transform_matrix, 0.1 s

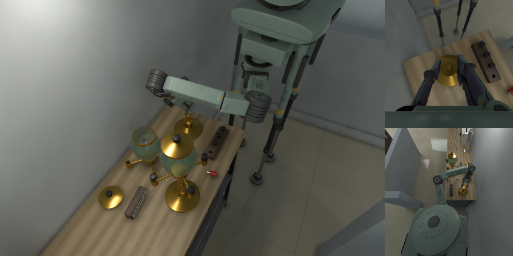R 560 -157 159, -53 12 -84, 23 97 0, 34. Base. Camera 1170 336 922, -52 -40 -76, -60 80 -1
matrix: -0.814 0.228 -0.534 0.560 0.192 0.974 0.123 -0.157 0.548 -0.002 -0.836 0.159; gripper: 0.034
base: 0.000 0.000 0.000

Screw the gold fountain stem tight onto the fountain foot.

matrix: -0.686 0.571 -0.451 0.561 0.478 0.821 0.313 -0.159 0.549 -0.001 -0.836 0.158; gripper: 0.028
